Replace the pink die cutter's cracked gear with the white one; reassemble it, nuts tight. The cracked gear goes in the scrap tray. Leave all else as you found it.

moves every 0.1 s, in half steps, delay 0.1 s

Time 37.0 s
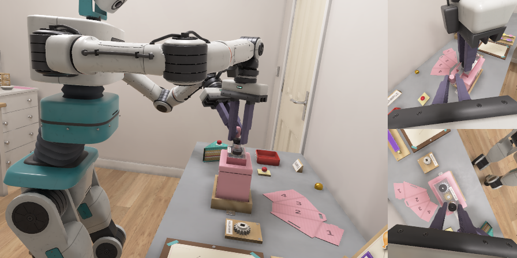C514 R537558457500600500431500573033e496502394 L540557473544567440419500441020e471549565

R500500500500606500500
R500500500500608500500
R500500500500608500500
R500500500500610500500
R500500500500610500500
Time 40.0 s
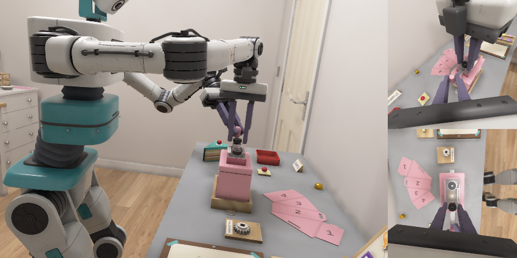C514 R537558457500600500404500529033e496501394 L540557473544567440419500441020e471549565

hold
hold
hold
hold
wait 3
R500500500500454500500
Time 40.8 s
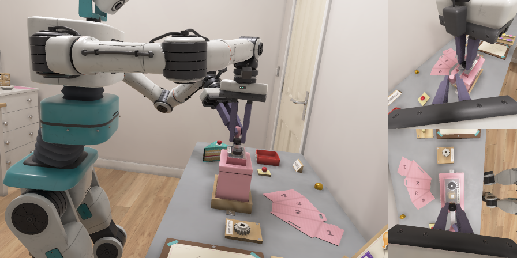C514 R537558457500600500404500529022e496501394 L540557473544567440419500441020e471549565

R500500500500406500500
R500500500500392500500
R500500500500392500500
R500500500500392500500
R500500500500390500500
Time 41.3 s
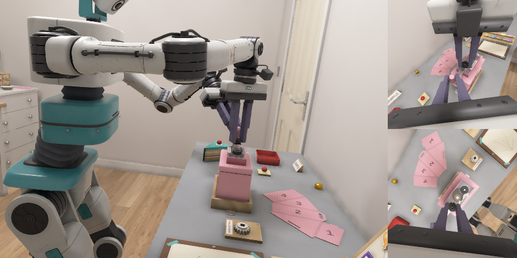C514 R537558457500600500416500446022e496502394 L540557473544567440419500441020e471549565

R500500500500390500500
R500500500500392500500
R500500500500392500500
R500500500500390500500
R500500500500390500500
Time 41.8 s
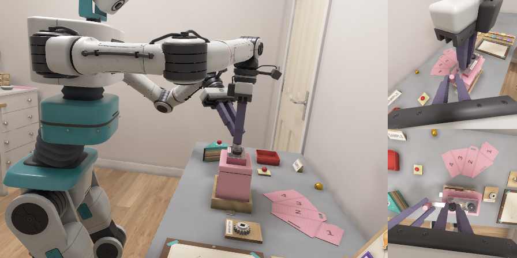C514 R537558457500600500494500400022e496502394 L540557473544567440419500441020e471549565

R500500500500392500500
R500500500500392500500
R500500500500390500500
R500500500500390500500
R500500500500392500500
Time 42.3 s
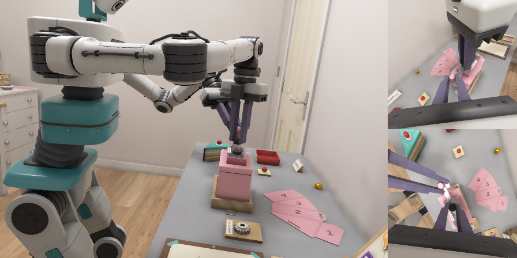C514 R537558457500600500589500454022e496502394 L540557473544567440419500441020e471549565

R500500500500392500500
R500500500500390500500
R500500500500390500500
R500500500500392500500
R500500500500392500500
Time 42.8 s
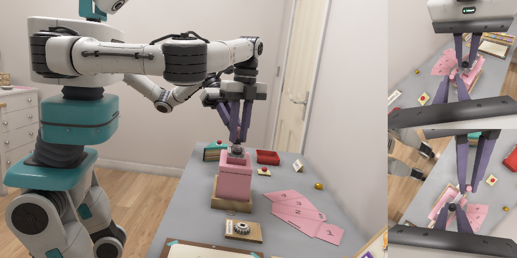C514 R537558457500600500585500553022e496502394 L540557473544567440419500441020e471549565

R500500500500390500500
R500500500500390500500
R500500500500392500500
R500500500500392500500
R500500500500390500500
